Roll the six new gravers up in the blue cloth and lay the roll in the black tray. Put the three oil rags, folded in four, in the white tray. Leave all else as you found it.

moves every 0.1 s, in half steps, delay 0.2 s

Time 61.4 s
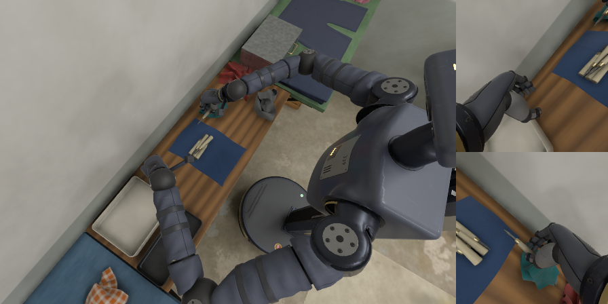C567 R490695372496600501409496540009t516536624i521561625m504558625r488556622l472556609e583644402 L449690305500600500563500422040t515481624i521425626m504426626r487425622l472423609e495637211

R489498429500498500500
R493500442
R494502457
R494506472
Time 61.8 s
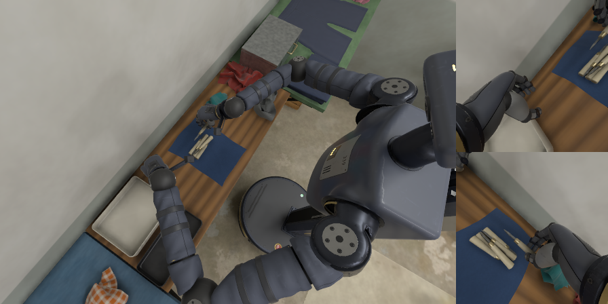C567 R487694353497600501408496539009t516536624i521561625m504558625r488556622l472556609e575647395 L449690305500600500563500422040t515481624i521425626m504426626r487425622l472423609e495637211

R497510482
R498518486499498498500
R497526488
R497528488499500498500
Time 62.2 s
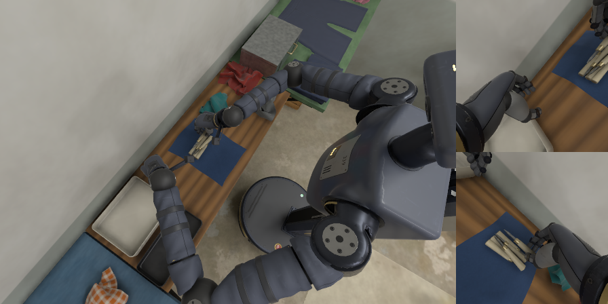C567 R486696349497600501408497538009t516536624i521561625m504558625r488556622l472556609e573648391 L449690305500600500563500422040t515481624i521425626m504426626r487425622l472423609e495637211

R498526490e496506491
R499522494
R500516496t498511497
hold
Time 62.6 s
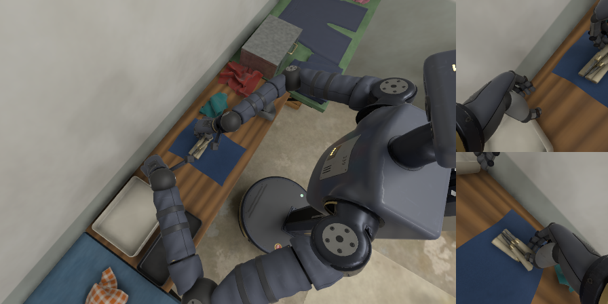C567 R486702346498600501408498538009t516536624i521561625m504558625r488556622l472556609e572650389 L449690305500600500563500422040t515481624i521425626m504426626r487425622l472423609e495637211

R500502500
hold
hold
Rt500509497i500495498m500497499
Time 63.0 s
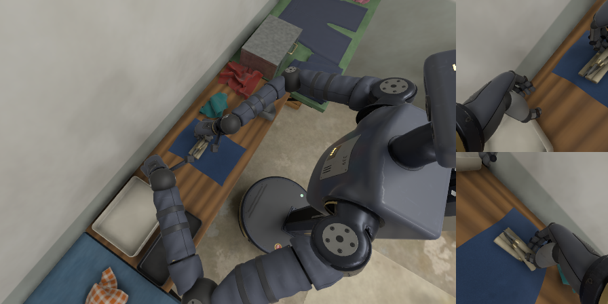C567 R486704346498600501408498538009t515535625i521560625m504558625r488556622l472556609e572651389 L449690305500600500563500422040t515481624i521425626m504426626r487425622l472423609e495637211

Rt500503499i500498499m500499499r500499500
Rt500499500i500501500m500501500r500501500l500501500
Rt500498500i500502500m500502500r500502500l500503500
Rt500497500i500504500m500504500r500504500l500504500
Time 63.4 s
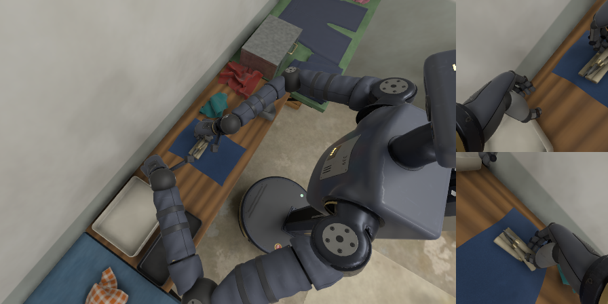C567 R486704346498600501408498538011t515534625i521561625m504559625r487556622l472557609e572651389 L449690305500600500563500422040t515481624i521425626m504426626r487425622l472423609e495637211

Rt500496500i500505500m500505500r500505500l500505500
Rt500495500m500505500r500508500l500507500
Ri500501500m500503500l500507500
hold
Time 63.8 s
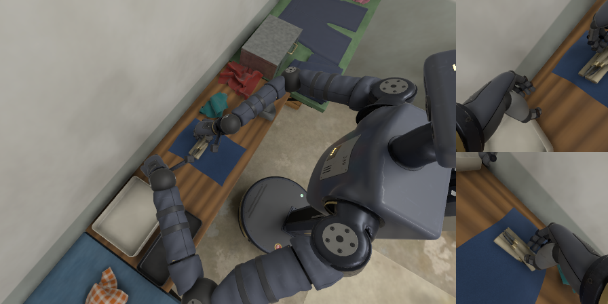C567 R486704346498600501408498538020t515530625i521566625m504564625r487562622l472563609e572651389 L449690305500600500563500422040t515481624i521425626m504426626r487425622l472423609e495637211

hold
hold
hold
R501482502499500498500i500501500m500501500r500501500l500501500 L502500504500504500500t500501500i500499500m500499500r500498500l500499500
R502466504t500498499i500502500m500502500r500502500l500502500 L506500508500508500500t500502500i500498500m500497500r500497500l500497500
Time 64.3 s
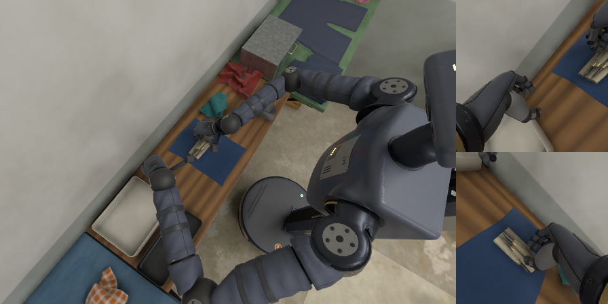C567 R486704346498600501408498538023t515528625i521565625m504565625r487566622l472567609e572651389 L449690305500600500563500422040t515481624i521425626m504426626r487425622l472423609e495637211

R502460506499498498500t500498500 L507500512500512500500
R503462507499496498500t500497500i500503500m500503500r500503500l501504500 L508500514500514500500t500503500i500497500m500497500r500497500l500497500
R502472510499492498500t500497500 L509498516500514500500
R503484512499490498500t500496500i500504500m500504500r500504500l500504500 L511498519500516500500t500503500i500497500m500498500r500497500l500498500
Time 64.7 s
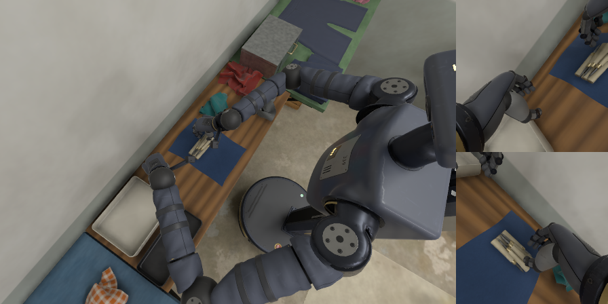C567 R486696347499600500407499537027t515526625i521568625m504568625r487568622l472570609e572647391 L450690307500600500556500417045t515483624i521423626m504423626r487422622l472420609e494637213

R502490514500486500500l500503500 L511500521500520500500
R502490521500482500500t500497500i500504500m500504500r500504500l500503500 L511500521500520500500t501503500i500497500m500497500r500498500l500497500
R502490525500476500500t500496500i500504500m500504500r500504500l500504500 L511500521500520500500l500498500
R502492525500472500500e521480528 L514500522500522500500t500503500i500497500m500497500r500498500l500497500
